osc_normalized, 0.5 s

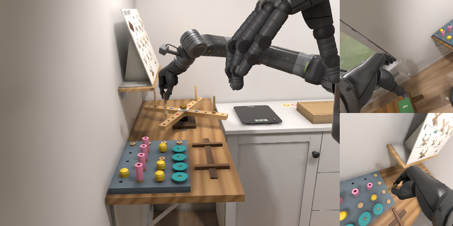R 589 -309 229, 15 10 -98, 64 -77 2, 0, tips 15 36 124, 16 56 125, 7 45 63, -10 42 56, -22 41 51. L 366 330 442, 0 0 -100, -100 0 0, 96, tips 15 12 123, 21 -106 124, 4 -106 125, -13 -107 122, -28 -104 102. Base. Camera 472 685 526, 10 -93 -34, -100 -8 -5

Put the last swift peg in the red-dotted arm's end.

[-0.006, -0.692, -0.098, -0.013, -0.009, -0.099, 1.00, 0.000, 0.000, 0.000, 0.000, 0.000, 0.000, 0.000, 0.000, 0.000, 0.000, 0.000, 0.000, 0.000, 0.000, 0.000, -0.002, -0.002, 0.001, 0.000, 0.000, 0.000, -1.00, 0.000, 0.000, 0.000, 0.000, 0.000, 0.000, 0.000, 0.000, 0.000, 0.000, 0.000, 0.000, 0.000, 0.000, 0.000, 0.000, 0.000, 0.000]
